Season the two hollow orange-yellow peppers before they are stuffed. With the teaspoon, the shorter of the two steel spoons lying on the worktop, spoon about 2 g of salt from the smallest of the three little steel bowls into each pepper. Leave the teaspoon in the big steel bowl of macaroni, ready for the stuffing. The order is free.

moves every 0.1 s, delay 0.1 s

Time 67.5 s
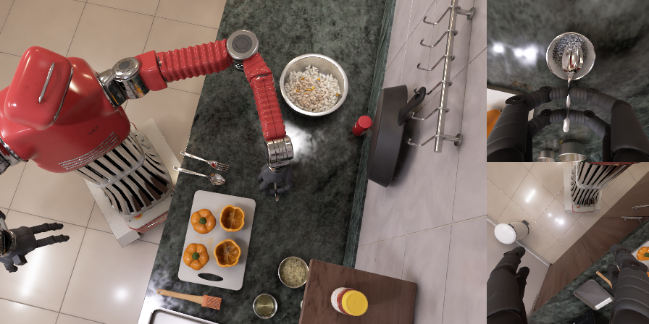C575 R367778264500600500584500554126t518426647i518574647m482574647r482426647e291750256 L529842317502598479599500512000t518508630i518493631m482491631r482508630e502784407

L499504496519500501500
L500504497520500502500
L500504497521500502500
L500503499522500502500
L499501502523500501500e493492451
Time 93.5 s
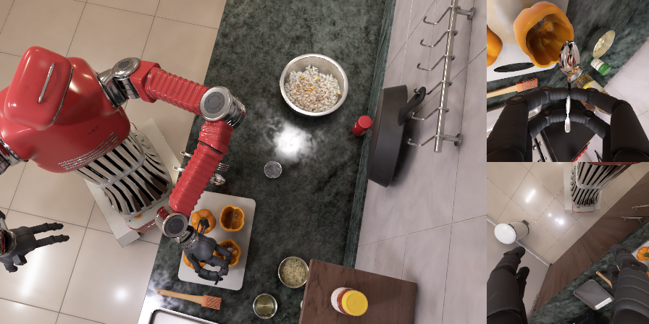C575 R366779264500600500584500554126t518426647i518574647m482574647r482426647e291750256 L486815251552569449582443505000t518508630i518493630m482492630r482509630e488761356

L503499526507505502500
L504499534504503501500
L505500538
L505500538e512500533
L504501534497498498500e510501530
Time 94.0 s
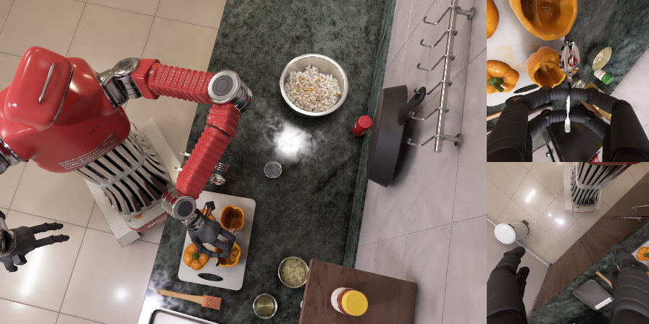C575 R367778264500600500584500554126t518426647i518574647m482574647r482426647e291750256 L488816267548574452583444497000t518508630i518493630m482492630r482509630e494761370

L504501528494496495500
L503502519490492493500
L503503512487488491500
L501502508485487490500
L501500506483487490500
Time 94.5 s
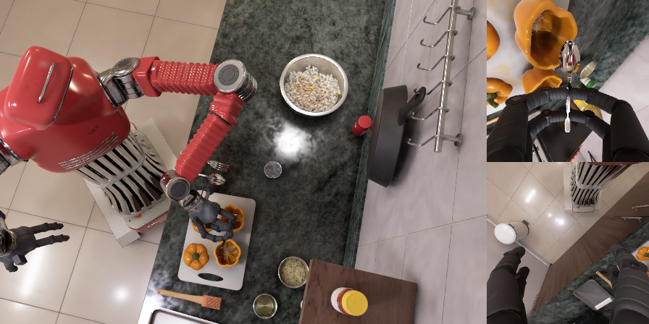C575 R367779264500600500584500554126t518426647i518574647m482574647r482426647e291750256 L490817277564557448574436520000t518508630i518493630m482492630r482509630e496763374

L501497506483486492500e497504483
L501496506483486493500e495502481
L501495506484486493500
L502495507485486493500
L502494506487487494500
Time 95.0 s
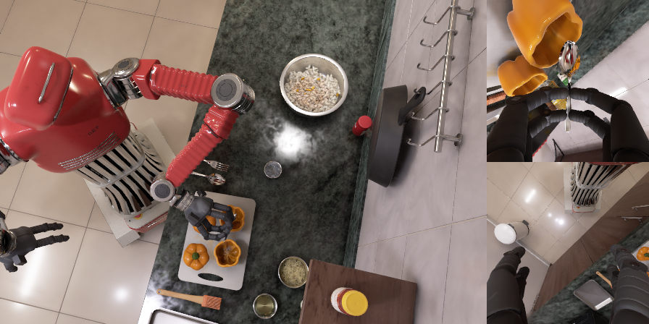C575 R367779264500600500584500554126t518426647i518574647m482574647r482426647e291750256 L492815280582533453556438555000t518508630i518493630m482492630r482509630e494766365

L501496506489489496500
L500496504492492497500e499512488
L500497503494495498500e502513494
hold
L500498501499499499500
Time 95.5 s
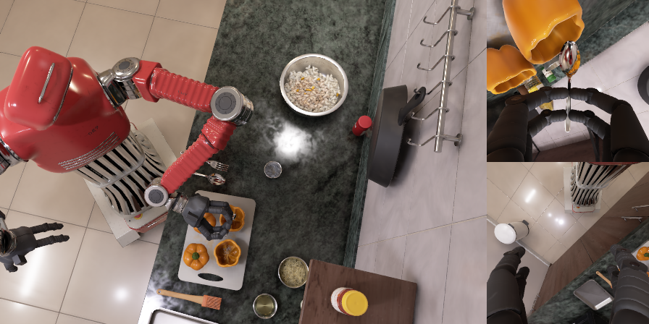C575 R367779264500600500584500554126t518426647i518574647m482574647r482426647e291750256 L493813281589523460546444569000t518508630i518493630m482492630r482509630e494771360

hold
hold
L500499501
hold
hold
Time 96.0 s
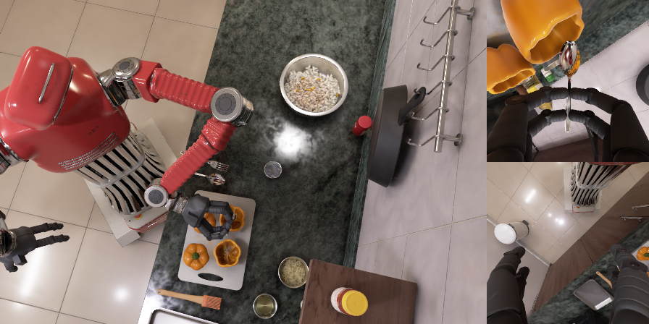C575 R367779264500600500584500554126t518426647i518574647m482574647r482426647e291750256 L493813281589522460545443569000t518508630i518493630m482492630r482509630e494771360

L501495503502502501500
L503491506504504502500
L506484510508508503500
L508480514511511504500
L512478521515514506500
